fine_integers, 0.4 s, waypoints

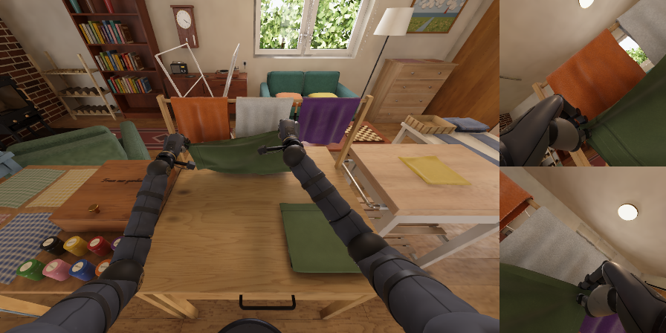R 766 -134 1075, 79 -3 -62, 62 -3 79, 0, tips 14 44 122, 22 55 127, 3 53 125, -12 47 122, -28 49 110. L 768 284 1012, 79 -4 -62, -62 2 -79, 0, tips 17 -40 124, 23 -56 127, 2 -46 125, -12 -47 122, -27 -49 109. Base. Head 0 41. Camera 135 0 1436, 75 0 -66, 0 -100 0
76595,-13402,107519,17104,16418,7991,0,1442,4402,12244,2195,5465,12680,289,5282,12493,-1243,4721,12190,-2762,4922,10955,76809,28444,101225,-16526,17205,-8416,0,1734,-3973,12387,2259,-5556,12715,242,-4640,12496,-1247,-4697,12200,-2726,-4932,10940,0,0,0,0,7221

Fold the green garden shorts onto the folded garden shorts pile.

76546,-13475,107568,17215,16464,7871,0,1957,7356,10603,1910,3130,11549,434,4521,12092,-1243,4713,12188,-2753,4919,10956,76730,28479,101303,-16558,17332,-8350,0,2021,-7354,10524,1835,-2807,11418,485,-3982,12000,-1249,-4704,12205,-2703,-5014,10938,-1,0,-1,3,7220
